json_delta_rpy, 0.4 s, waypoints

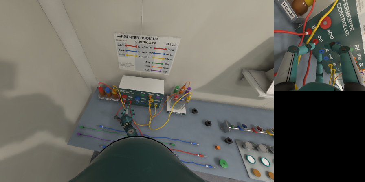R 531 65 90, 99 -10 -11, -3 -87 50, 31, tips 0 -24 153, 21 12 153, -21 12 152. Base. Camera 106 -1 875, 61 -1 -79, -1 -100 0

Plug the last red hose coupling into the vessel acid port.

{"arm": {"position": {"x": -48.1, "y": -76.7, "z": 44.0}, "rotation": {"roll": 20.3, "pitch": 14.0, "yaw": -3.5}, "index": {"index_x": -0.2, "index_y": 0.1, "index_z": 0.0}, "middle": {"middle_x": -0.6, "middle_y": -0.4, "middle_z": 0.3}}}
